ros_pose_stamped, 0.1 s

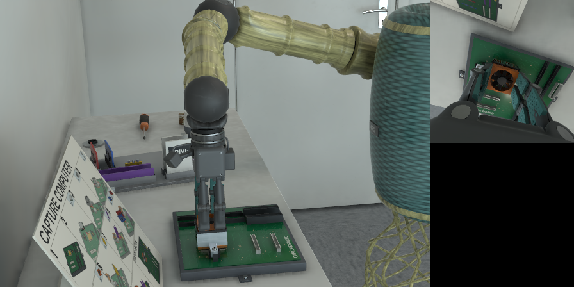R 645 327 87, 1 0 -100, -1 -100 0, 49. Camera 766 1523 626, -11 -94 -31, -99 12 -3
pose: {position: {x: 0.6451, y: 0.3275, z: 0.0873}, orientation: {x: -1.000, y: 0.003, z: -0.004, w: 0.001}}
gripper: {position: 0.0489}

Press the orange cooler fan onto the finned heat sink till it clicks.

pose: {position: {x: 0.6435, y: 0.3282, z: 0.0756}, orientation: {x: -1.000, y: 0.003, z: -0.002, w: 0.001}}
gripper: {position: 0.0391}
